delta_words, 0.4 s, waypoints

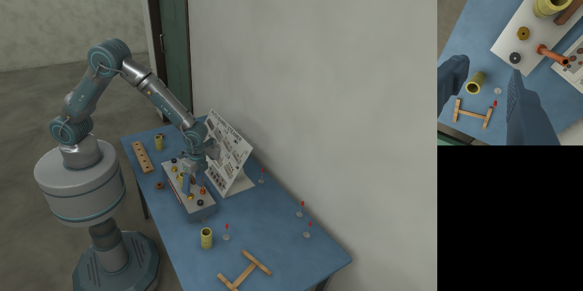R -76 794 802, 0 100 1, 66 0 75, 58. Base. Camera 1009, 1 60 80, 100 -1 0

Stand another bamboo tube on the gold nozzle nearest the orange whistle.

R right 48 down 108 near 117 tipnear 1 ccw 19 B500500500
